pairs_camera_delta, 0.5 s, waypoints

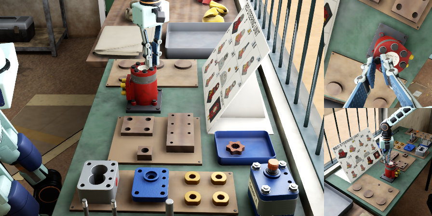R -31 -152 1286, 1 84 54, -80 33 -49, 15. Base. Camera 1527, -2 -85 -53

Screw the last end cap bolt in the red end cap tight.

position x=+1 y=-1 z=+1 rotation rx=+0.2 ry=+11.7 rz=+7.6 grip=+5 | base forward=+0 left=+0 turn_left=+0.0
